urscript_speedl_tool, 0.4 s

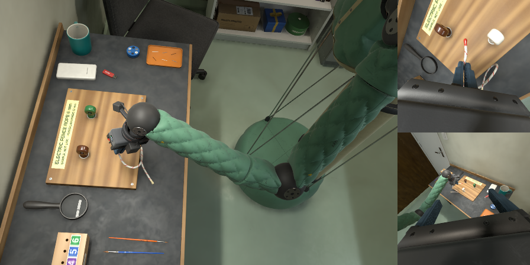R 162 536 909, -60 51 -62, -72 0 70, 110. L -108 1001 465, -35 93 -1, 85 33 41, 5. Camera 1108, 12 87 47, 99 -14 0

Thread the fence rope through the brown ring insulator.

speedl(in_tool([0.000, 0.000, 0.000, 0.00, 0.00, 0.00]), a=5) # right
rq_move(0) # right
speedl(in_tool([-0.072, -0.203, 0.073, 0.04, 0.01, 0.57]), a=5) # left
rq_move(255) # left
